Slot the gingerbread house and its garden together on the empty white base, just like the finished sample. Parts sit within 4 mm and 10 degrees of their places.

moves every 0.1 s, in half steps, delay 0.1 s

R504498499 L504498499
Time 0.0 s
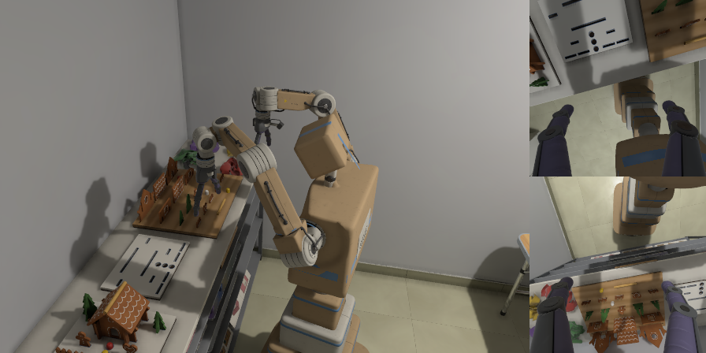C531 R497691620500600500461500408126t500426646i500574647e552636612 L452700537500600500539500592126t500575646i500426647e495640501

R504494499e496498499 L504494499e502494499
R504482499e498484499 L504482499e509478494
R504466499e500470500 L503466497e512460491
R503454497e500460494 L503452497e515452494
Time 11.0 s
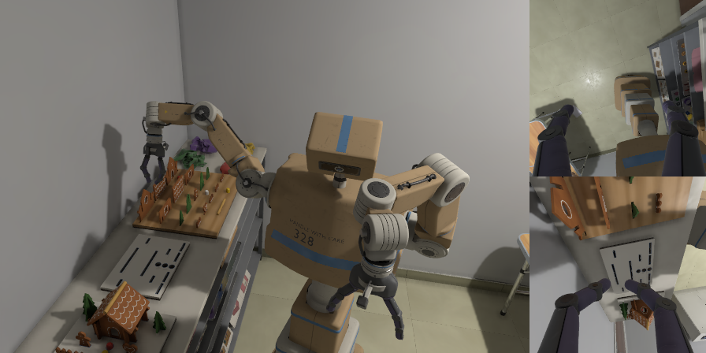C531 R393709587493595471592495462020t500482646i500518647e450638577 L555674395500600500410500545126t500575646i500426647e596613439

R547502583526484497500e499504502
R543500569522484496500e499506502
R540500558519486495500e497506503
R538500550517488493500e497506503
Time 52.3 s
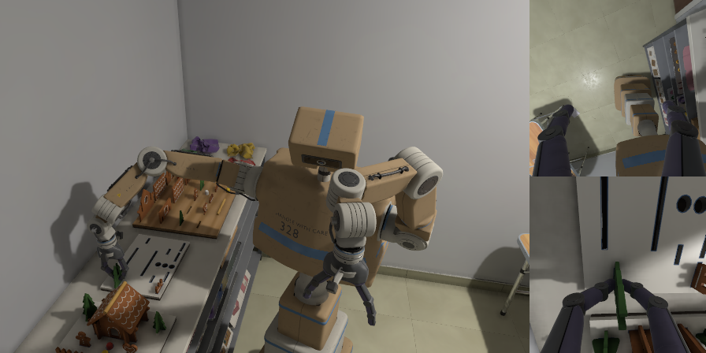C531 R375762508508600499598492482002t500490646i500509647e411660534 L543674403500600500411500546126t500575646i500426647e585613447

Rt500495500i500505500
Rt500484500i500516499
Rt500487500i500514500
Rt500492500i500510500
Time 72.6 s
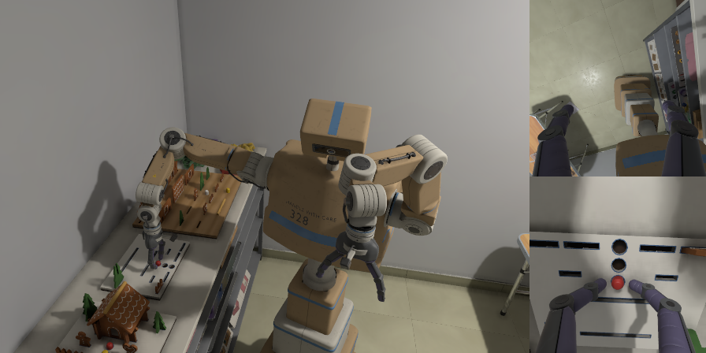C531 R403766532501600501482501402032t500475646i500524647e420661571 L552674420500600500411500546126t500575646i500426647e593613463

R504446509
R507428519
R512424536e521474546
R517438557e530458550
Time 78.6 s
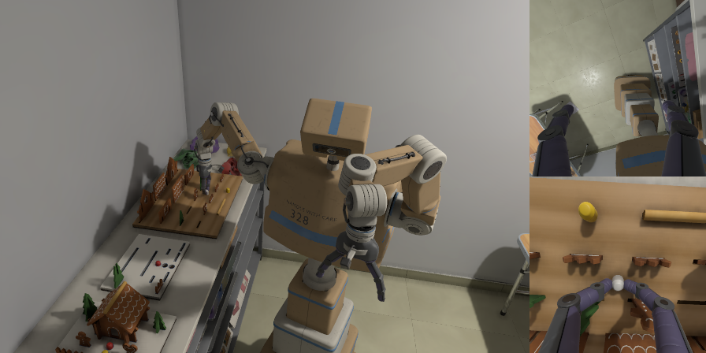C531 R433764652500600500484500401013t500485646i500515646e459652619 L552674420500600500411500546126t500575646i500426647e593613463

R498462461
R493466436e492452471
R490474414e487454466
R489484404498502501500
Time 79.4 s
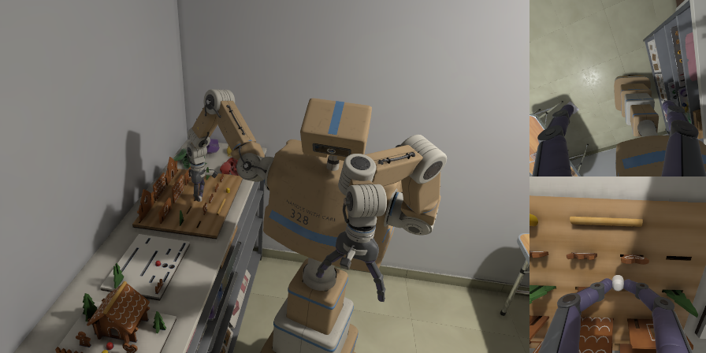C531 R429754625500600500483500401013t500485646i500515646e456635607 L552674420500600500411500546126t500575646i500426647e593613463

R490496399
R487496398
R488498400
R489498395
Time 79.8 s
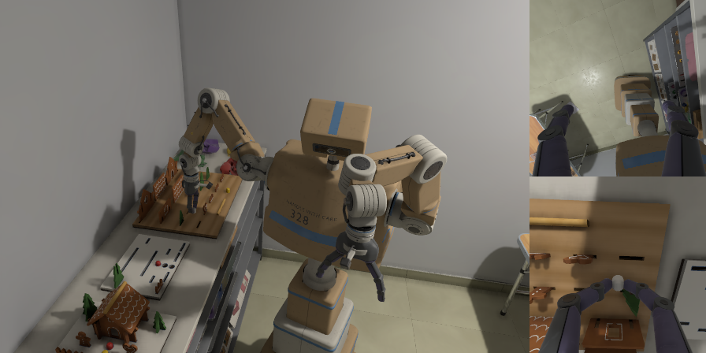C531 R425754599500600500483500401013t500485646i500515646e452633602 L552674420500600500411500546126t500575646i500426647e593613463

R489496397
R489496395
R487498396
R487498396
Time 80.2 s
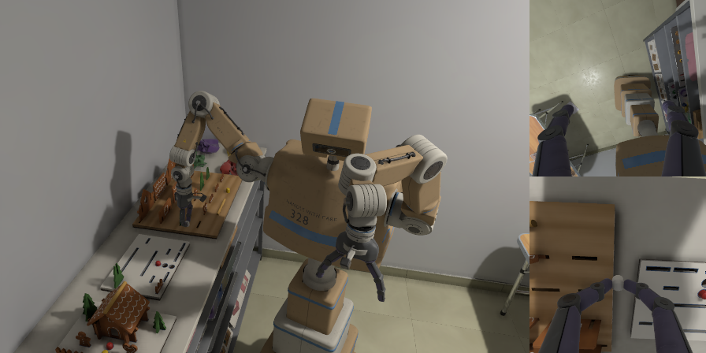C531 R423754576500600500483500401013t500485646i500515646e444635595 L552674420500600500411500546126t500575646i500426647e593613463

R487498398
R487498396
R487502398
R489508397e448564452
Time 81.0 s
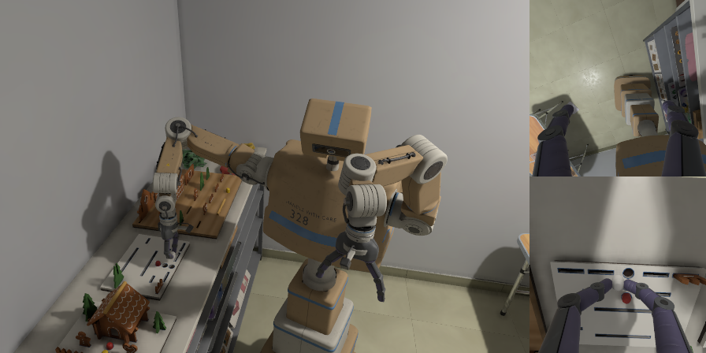C531 R417758533500600501483501401013t500485646i500515646e423656577 L551674420500600500411500546126t500575646i500426647e593613463

R503510489
hold
R502496501498500501500
hold
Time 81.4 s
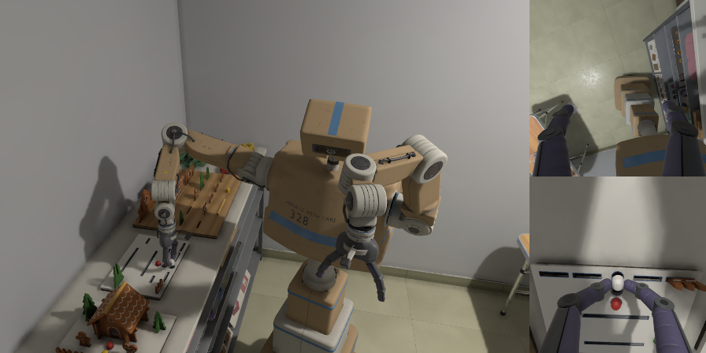C531 R417761530500600500483500401013t500485646i500515646e422658573 L552674420500600500411500546126t500575646i500426647e593613463

hold
hold
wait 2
R503494503
hold
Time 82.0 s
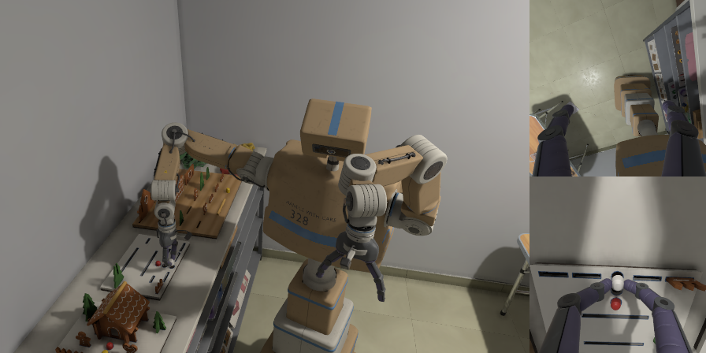C531 R417761530500600499483499401013t500485646i500515646e422658573 L552674420500600500411500546126t500575646i500426647e593613463

hold
R502504501
R502510499502502499500
R501510502
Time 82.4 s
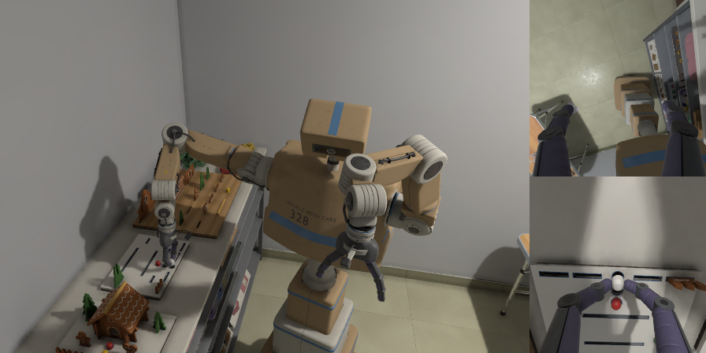C531 R417761530500600499483499401013t500485646i500515646e422658573 L552674420500600500411500546126t500575646i500426647e593613463

R502508501
R502506501
R502504501
R502504501
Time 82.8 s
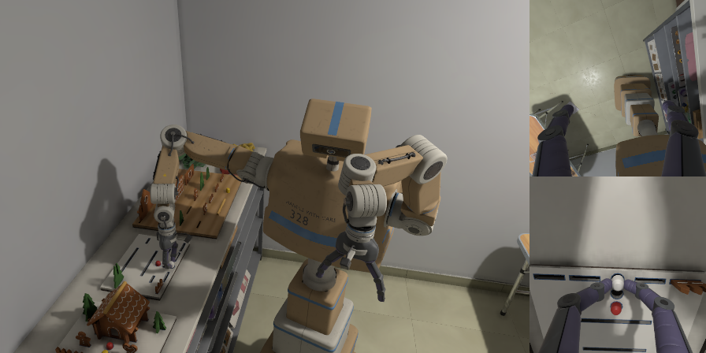C531 R416764530500600500482500402013t500485646i500515646e421659571 L551674420500600500411500546126t500575646i500426647e593613463

R502502501
hold
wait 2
Rt500504498i500494498
Rt500500501i500499500
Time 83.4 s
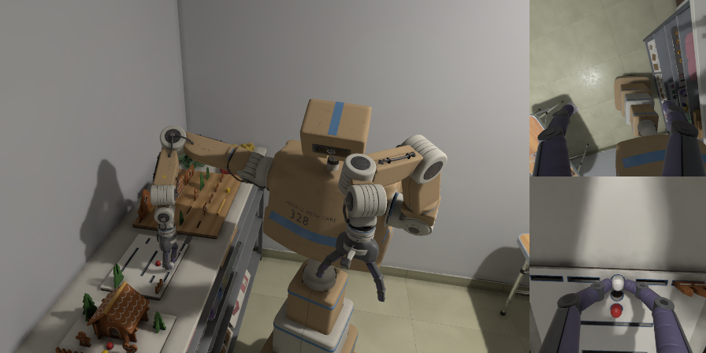C531 R416766530500600500482500402013t500485646i500515646e421660571 L552674420500600500411500546126t500575646i500426647e593613463

Rt500498500i500502500
Rt500496500i500504500
Rt500492499i500508499
Ri500508500
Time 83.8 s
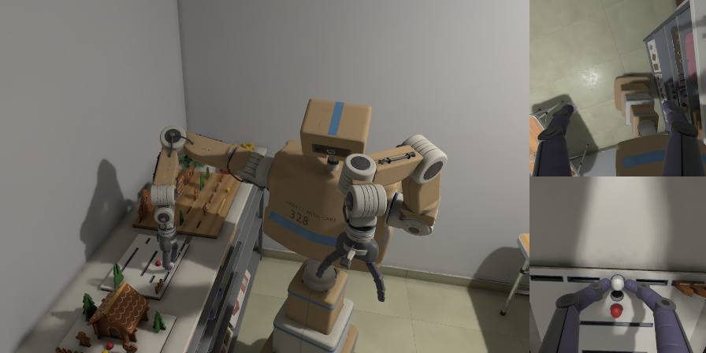C531 R416766530500600500482500402019t500482646i500518647e421660571 L552674420500600500411500546126t500575646i500426647e593613463

Rt500495500i500505500
hold
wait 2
R504486501
R504470501
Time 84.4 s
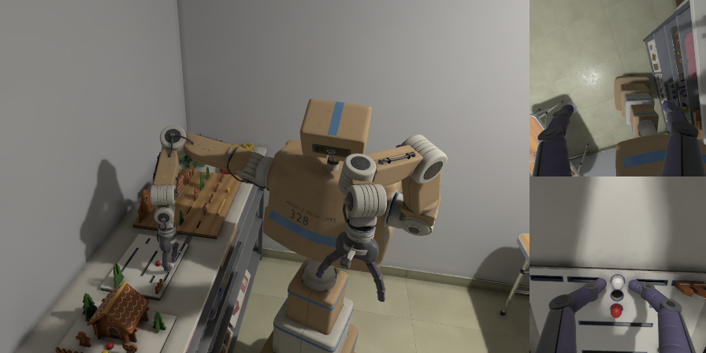C531 R416766530500600500482500402032t500475646i500524646e421660571 L552674420500600500411500546126t500575646i500426647e593613463

R504456514500494500500
R508450531500482500500
R513458550500474500500e524472550
R519468572502468499500e533448545
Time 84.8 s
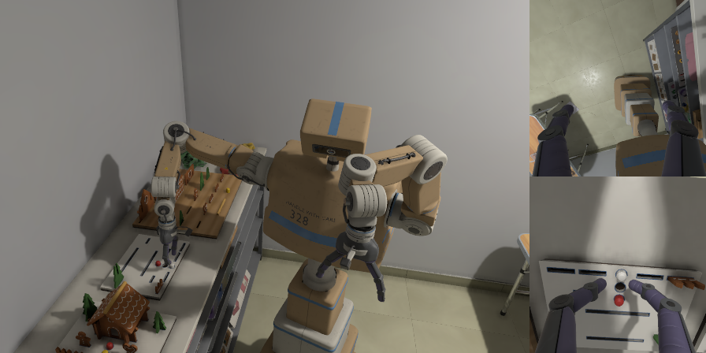C531 R417759532500600500486500401032t500475646i500524646e423658578 L552674420500600500411500546126t500575646i500426647e593613463

R521476586502466501500e542436543
R523484593500464500500
R524488599500464500500
R524490597502464499500
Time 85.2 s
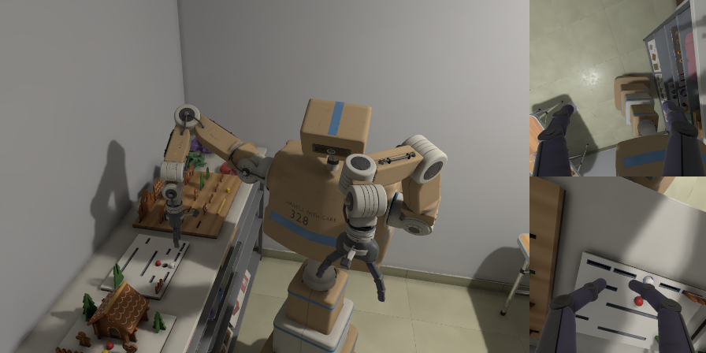C531 R421753550500600500514500401032t500475646i500524646e433644588 L552674420500600500411500546126t500575646i500426647e593613463

R523492595502462499500
R524492597502462499500
R524494597502462499500
R526494597500462500500
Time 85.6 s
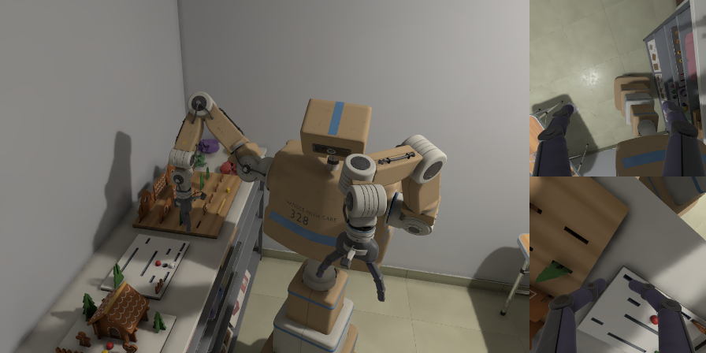C531 R425752571500600500542500409032t500475646i500524646e445635597 L552674420500600500411500546126t500575646i500426647e593613463

R526494599500462500500e542478520
R523492595502462499500e534482510
R523492595502462499500
R523492595500462500500
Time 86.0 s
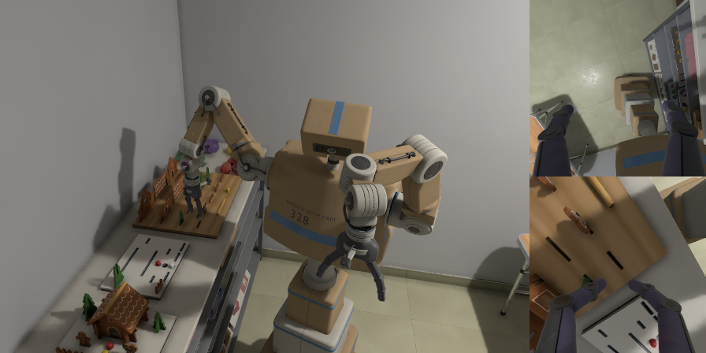C531 R430751592500600500566500425032t500475646i500524646e455631602 L552674420500600500411500546126t500575646i500426647e593613463

R524494597500462500500
R524496597502462499500e505498503
R523498595502462499500e482500488
R523500595502462499500e483510498
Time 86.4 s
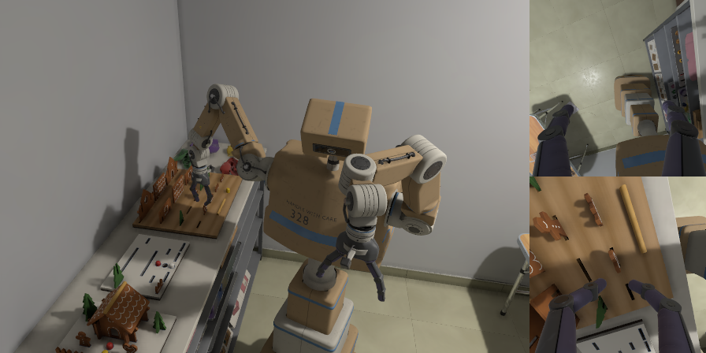C531 R434750614500600499585499447032t500475646i500524646e460630605 L552674420500600500411500546126t500575646i500426647e593613463

R522504591501462502500e496520518
R522512583501466502500
R520518567502472499500
R511522541502480499500
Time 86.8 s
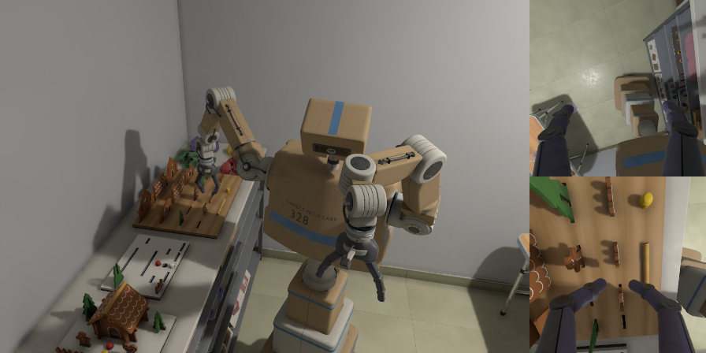C531 R438752634500600499596500472032t500475646i500524646e458634608 L552674420500600500411500546126t500575646i500426647e593613463

R506520521501486502500
R504510507
hold
R504496499502500499500
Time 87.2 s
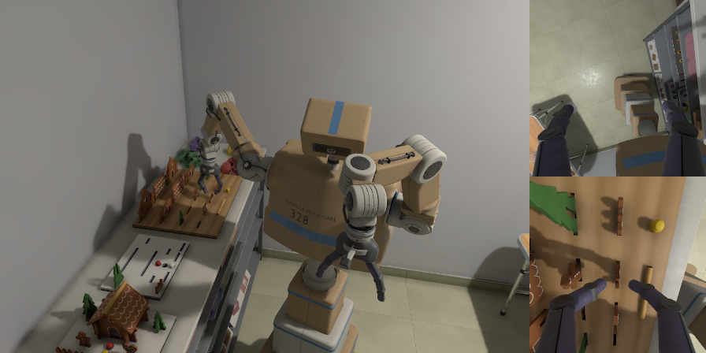C531 R440757640500600499599500484032t500475646i500524646e458639611 L551674420500600500411500546126t500575646i500426647e593613463

hold
hold
hold
hold
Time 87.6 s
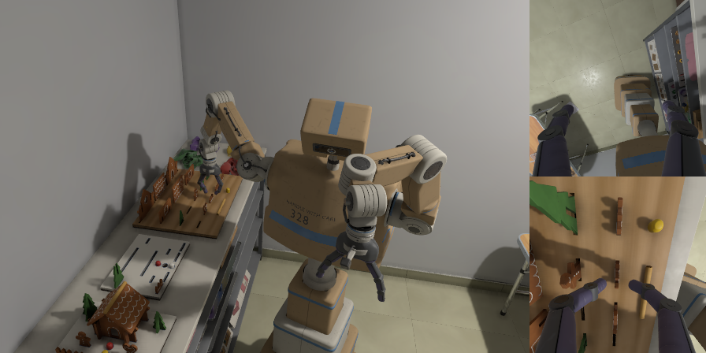C531 R440756640500600500599500484032t500475646i500524646e457639611 L552674420500600500411500546126t500575646i500426647e593613463

R502500501
hold
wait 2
Rt500505500i500496500
hold
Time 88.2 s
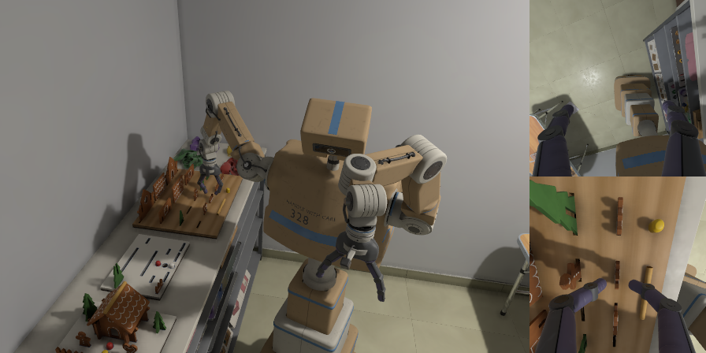C531 R440757640500600500599500484032t500475646i500524646e457639611 L552674420500600500411500546126t500575646i500426647e593613463

Ri500496500
Rt500501500
Rt500504499i500493498
Rt500501500i500499500
Rt500504499i500495499
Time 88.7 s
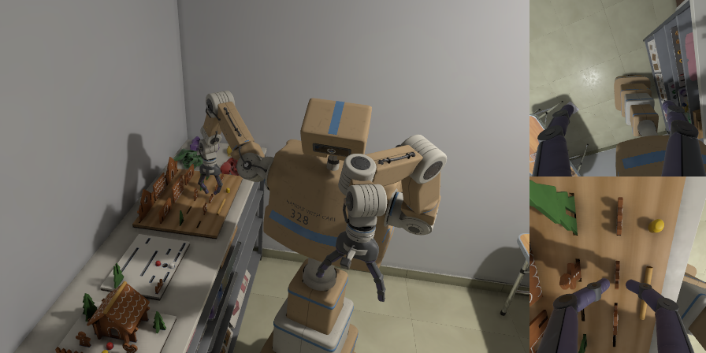C531 R440757640500600500599500484022t500480646i500519646e457639611 L552674420500600500411500546126t500575646i500426647e593613463

Rt500499500i500501500
R502504499t500499501i500501501
R501518502
R501530504
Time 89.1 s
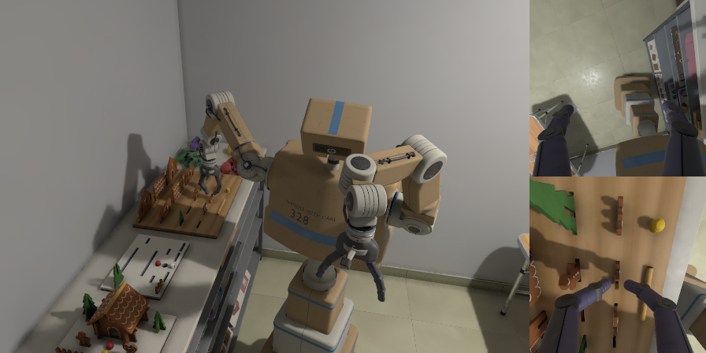C531 R440758640500600500599500484019t500481646i500517646e457639611 L552674420500600500411500546126t500575646i500426647e593613463

R502534501
R502526499
R504512499
hold
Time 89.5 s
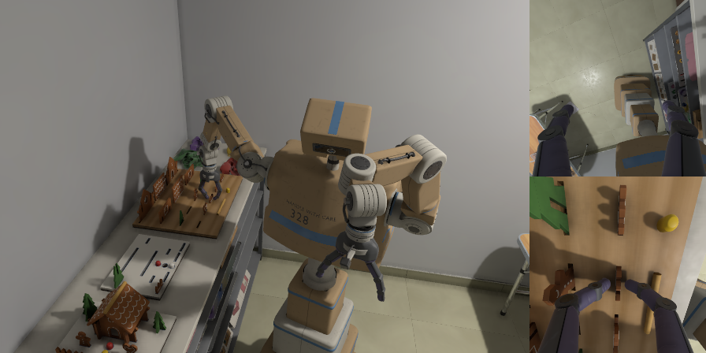C531 R439765640500600500599500484020t500481646i500518647e456645613 L551674420500600500411500546126t500575646i500426647e593613463

hold
hold
Rt500506500i500495500
hold
R502498501t500506500i500495500
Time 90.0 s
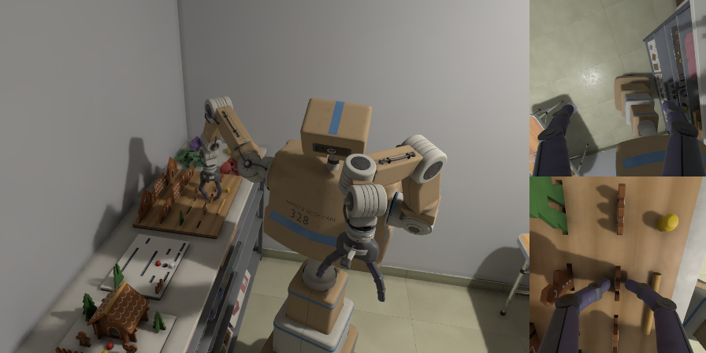C531 R440765640500600500599500484019t500482646i500517647e456645613 L552674420500600500411500546126t500575646i500426647e593613463

Rt500506500i500495500
Rt500506500i500495500
Rt500506500i500495500
Rt500502499i500498499
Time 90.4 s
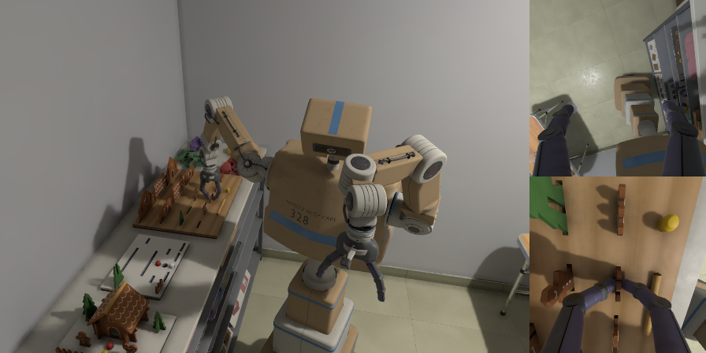C531 R440765640500600500599500484005t500490647i500512647e455645613 L552674420500600500411500546126t500575646i500426647e593613463

Rt500505497i500492496
Rt500509495i500486493
Rt500511494i500483492
R502490501i500484493
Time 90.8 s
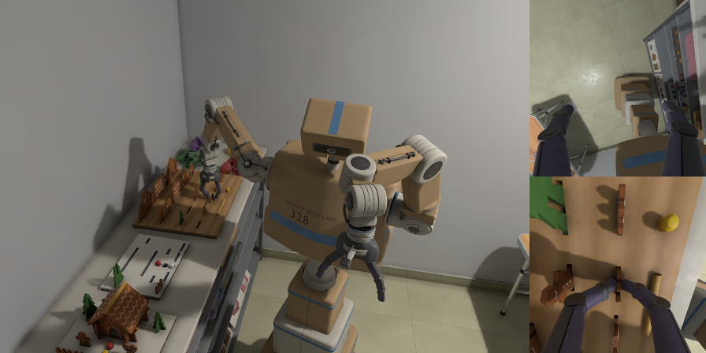C531 R440765640500600500599500484002t500491646i500510646e455645613 L552674420500600500411500546126t500575646i500426647e593613463

R502474501t500510495
R501456496
R498436486
R496426470498500501500
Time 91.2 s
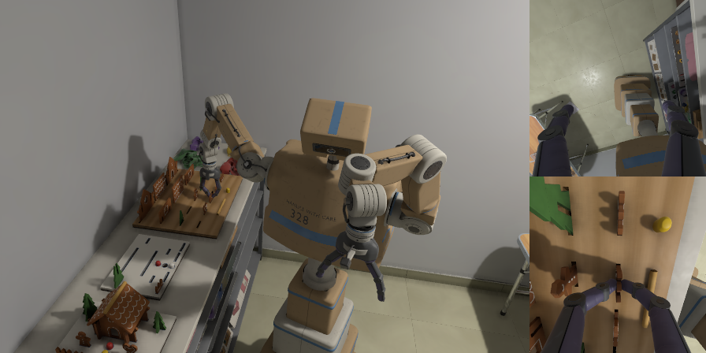C531 R439760640500600500599500484001t500492645i500510646e456641612 L552674420500600500411500546126t500575646i500426647e593613463

R494434446
R488446423496502499500e491448442
R484466407e467460430
R482484401e453474425
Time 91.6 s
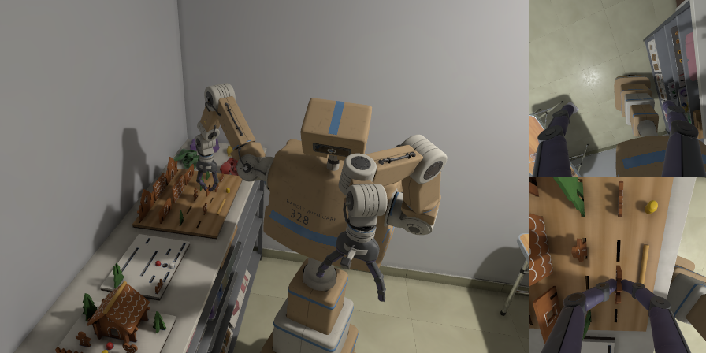C531 R437746628500600499599500483001t500492645i500510646e457628601 L552674420500600500411500546126t500575646i500426647e593613463

R482494399496500501500e460482434
R483500399494500502500
R484504401
R483506399496500499500
